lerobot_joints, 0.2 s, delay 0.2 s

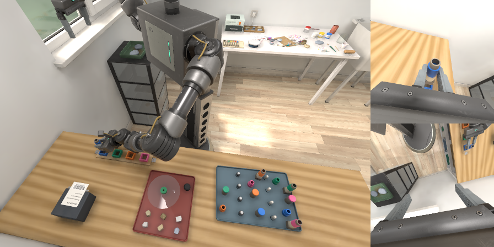R joints 159 25 -122 116 -74 54 -139, 390 -229 1351, 1 -9 -100, 79 61 -5, 110. L joints 70 23 -123 92 18 -25 -100, 591 8 897, 59 -66 -47, -75 -66 -1, 25. Torso joints 824. Base. Camera 522 675 1646, -39 -50 -78, -78 63 -2
{"right_j1.pos": 158.6, "right_j2.pos": 25.1, "right_j3.pos": -121.6, "right_j4.pos": 116.2, "right_j5.pos": -73.7, "right_j6.pos": 54.2, "right_j7.pos": -138.6, "right_grip.pos": 100, "left_j1.pos": 70.5, "left_j2.pos": 23.4, "left_j3.pos": -123.1, "left_j4.pos": 92.5, "left_j5.pos": 18.2, "left_j6.pos": -25.1, "left_j7.pos": -100.4, "left_grip.pos": 23, "t1.pos": 824.2, "forward.pos": 0.0, "left.pos": 0.0, "turn_left.pos": 0.0}

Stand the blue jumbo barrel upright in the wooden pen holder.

{"right_j1.pos": 158.6, "right_j2.pos": 25.1, "right_j3.pos": -121.5, "right_j4.pos": 116.2, "right_j5.pos": -73.7, "right_j6.pos": 54.2, "right_j7.pos": -138.6, "right_grip.pos": 100, "left_j1.pos": 70.2, "left_j2.pos": 23.3, "left_j3.pos": -123.0, "left_j4.pos": 92.1, "left_j5.pos": 18.3, "left_j6.pos": -24.9, "left_j7.pos": -100.3, "left_grip.pos": 0, "t1.pos": 824.2, "forward.pos": 0.1, "left.pos": 0.0, "turn_left.pos": 0.0}
